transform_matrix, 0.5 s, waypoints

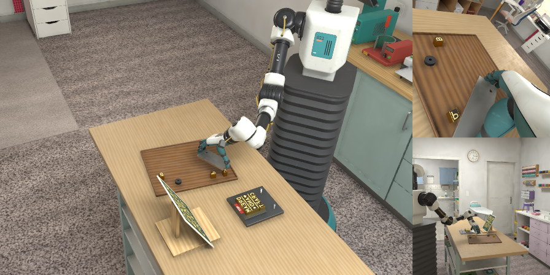R 547 -296 70, 3 -2 -100, -28 -96 1, 96, tips 15 -23 117, 21 116 118, 4 117 120, -12 117 116, -28 106 100. Base. Camera 1810 116 1204, -75 -26 -61, -36 93 4
matrix: 0.959 -0.282 0.034 0.547 -0.282 -0.959 -0.019 -0.296 0.038 0.009 -0.999 0.070; gripper: 0.096; thumb: 0.015 -0.023 0.117; index: 0.021 0.116 0.118; middle: 0.004 0.117 0.120; ring: -0.012 0.117 0.116; little: -0.028 0.106 0.100
base: 0.000 0.000 0.000

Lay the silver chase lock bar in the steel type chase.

matrix: 0.959 -0.282 0.033 0.547 -0.282 -0.959 -0.019 -0.296 0.037 0.009 -0.999 0.070; thumb: 0.014 0.006 0.124; index: 0.020 0.096 0.125; middle: 0.004 0.105 0.122; ring: -0.012 0.111 0.118
base: 0.045 0.125 -0.111
